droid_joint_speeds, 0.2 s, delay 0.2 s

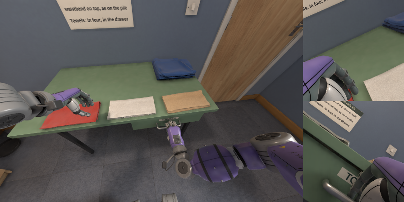R joints 65 44 -108 105 -60 -87 122, 439 -146 696, 74 0 -67, 67 0 74, 15, tips 15 32 125, 21 63 125, 4 60 125, -12 60 122. L joints 67 71 -38 137 48 -69 64, 463 202 918, 9 -21 -97, -100 0 -9, 33, tips 15 -23 124, 21 -70 125, 4 -71 125, -13 -71 122. Torso joints 368. Base. Head -9 49. Camera 182 -12 1245, 65 -10 -75, -15 -99 0

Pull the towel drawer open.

[0.00, 0.00, 0.00, 0.00, 0.00, 0.00, 0.00, 0.96, 0.000, 0.001, -0.002, 0.000, -0.012, 0.000, 0.000, 0.018, -0.003, 0.000, 0.000, 0.000, 0.00, 0.00, 0.00, 0.00, 0.00, 0.00, 0.00, 0.65, 0.000, 0.000, 0.000, 0.000, 0.000, 0.000, 0.000, 0.000, 0.000, 0.000, 0.000, 0.000, 0.000, 0.000, 0.000, 0.00, 0.00, 0.00]
